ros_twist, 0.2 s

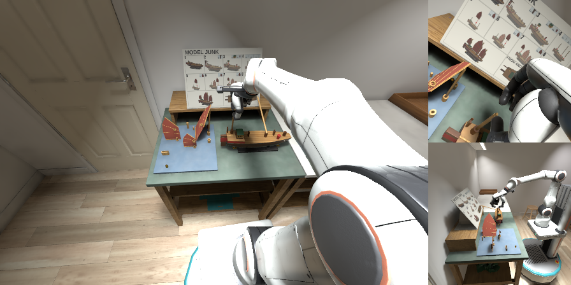R 588 -29 217, 9 3 -100, 99 -8 9, 12, tips 24 42 155, 25 91 157, 9 61 105, -14 57 94, -31 56 84. Base. Head -8 47. Camera 20 145 648, 67 -10 -73, -14 -99 0

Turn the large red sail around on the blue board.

twist: {linear: {x: 0.001, y: 0.002, z: 0.091}, angular: {x: 0.00, y: 0.00, z: 0.00}}
gripper: {position: 0.012}
thumb: {thumb_x: 0.000, thumb_y: 0.000, thumb_z: 0.000}
index: {index_x: 0.000, index_y: 0.000, index_z: 0.000}
middle: {middle_x: 0.000, middle_y: 0.000, middle_z: 0.000}
ring: {ring_x: 0.000, ring_y: 0.000, ring_z: 0.000}
little: {little_x: 0.000, little_y: 0.000, little_z: 0.000}
cmd_vel: {linear: {x: 0.000, y: 0.000}, angular: {z: 0.00}}
head: {pan: 0.00, tilt: 0.00}
